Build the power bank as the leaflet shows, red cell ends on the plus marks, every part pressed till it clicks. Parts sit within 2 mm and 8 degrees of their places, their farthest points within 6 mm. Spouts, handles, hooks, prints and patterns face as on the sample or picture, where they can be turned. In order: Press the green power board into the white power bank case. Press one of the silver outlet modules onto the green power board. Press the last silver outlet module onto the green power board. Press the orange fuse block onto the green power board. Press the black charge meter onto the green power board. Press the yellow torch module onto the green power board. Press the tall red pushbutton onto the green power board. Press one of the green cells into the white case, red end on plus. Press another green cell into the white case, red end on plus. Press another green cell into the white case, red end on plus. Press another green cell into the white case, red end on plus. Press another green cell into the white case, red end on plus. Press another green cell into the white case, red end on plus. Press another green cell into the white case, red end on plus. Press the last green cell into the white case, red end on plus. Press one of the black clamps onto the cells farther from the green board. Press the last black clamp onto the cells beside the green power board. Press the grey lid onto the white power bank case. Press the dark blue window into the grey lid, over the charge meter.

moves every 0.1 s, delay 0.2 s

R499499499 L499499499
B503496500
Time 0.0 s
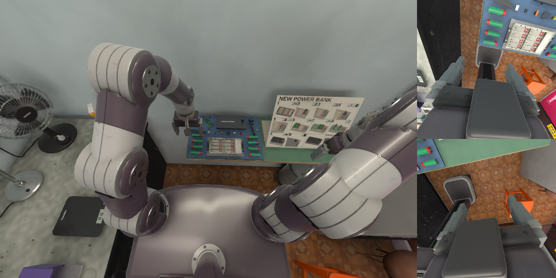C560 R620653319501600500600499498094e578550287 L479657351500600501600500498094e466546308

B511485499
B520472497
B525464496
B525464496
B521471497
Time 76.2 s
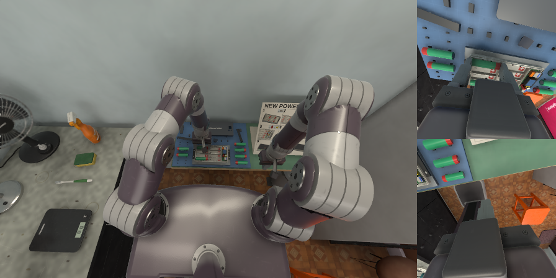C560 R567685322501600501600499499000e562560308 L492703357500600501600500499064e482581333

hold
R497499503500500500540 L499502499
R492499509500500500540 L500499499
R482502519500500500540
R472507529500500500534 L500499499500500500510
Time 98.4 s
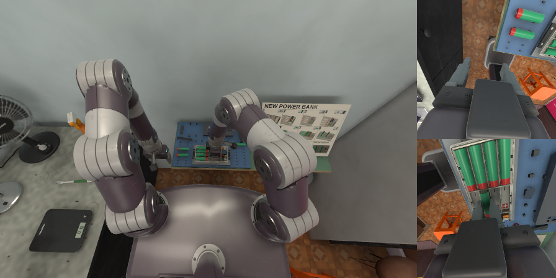C560 R509703346500600501502499600016e520581321 L442689330500600501600500499070e443563324

R499501499
hold
hold
hold
hold
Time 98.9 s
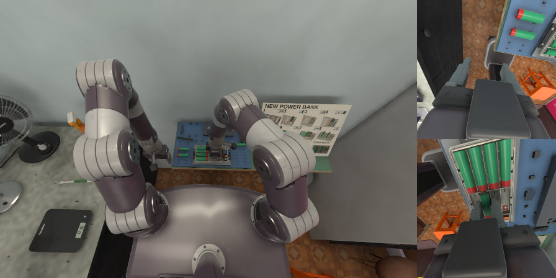C560 R509704345500600501502499600022e520582321 L443689330500600501600500499070e444563323

R500496499
R500492499
R501490499
R501491499
R501495499
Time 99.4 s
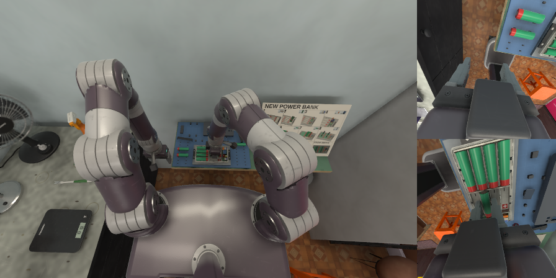C560 R509702345500600501502499600022e520581320 L443689330500600501600500499070e444563323

R501498499
R501499499500500500477
hold
hold
hold
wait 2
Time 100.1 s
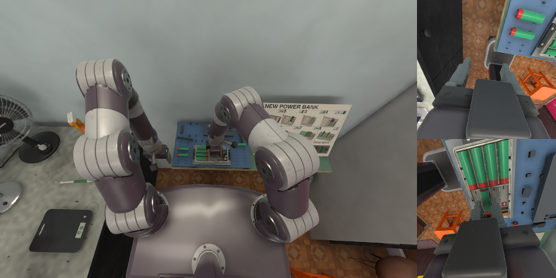C560 R509700345500600501502499600022e521579320 L443689330500600501600500499070e444563323

hold
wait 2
R501501499
R501503500
R501504500
R501504499
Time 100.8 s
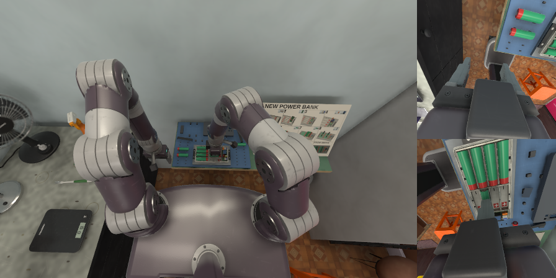C560 R509700345500600501502499600000e521579320 L443689330500600501600500499070e444563323

R501506498
R501508498
R501508498
R501507498
hold
